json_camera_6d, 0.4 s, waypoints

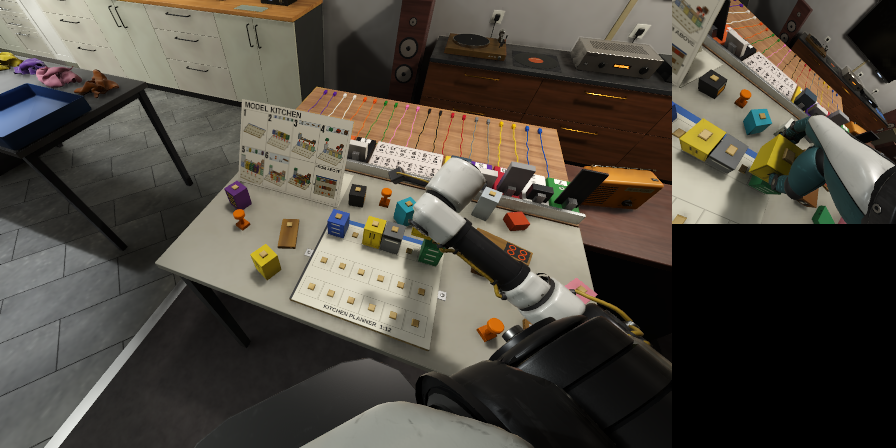R 226 -22 686, 0 64 77, 36 -72 60, 45, tips 15 18 124, 24 78 125, 6 78 125, -10 42 56, -22 42 51. Base. Head -24 50. Camera 695, 0 -64 -77
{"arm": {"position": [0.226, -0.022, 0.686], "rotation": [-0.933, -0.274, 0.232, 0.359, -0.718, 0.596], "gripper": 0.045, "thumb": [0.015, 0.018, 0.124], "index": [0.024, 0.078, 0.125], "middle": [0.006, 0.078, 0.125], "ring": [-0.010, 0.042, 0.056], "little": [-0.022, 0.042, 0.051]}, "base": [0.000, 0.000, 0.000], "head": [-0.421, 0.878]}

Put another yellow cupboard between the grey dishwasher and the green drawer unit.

{"arm": {"position": [0.231, -0.020, 0.684], "rotation": [-0.933, -0.278, 0.228, 0.359, -0.718, 0.596], "gripper": 0.030, "thumb": [0.018, 0.051, 0.115], "index": [0.023, 0.060, 0.122], "middle": [0.005, 0.061, 0.120], "ring": [-0.011, 0.042, 0.057], "little": [-0.021, 0.042, 0.051]}, "base": [0.008, 0.008, 0.000], "head": [-0.422, 0.878]}
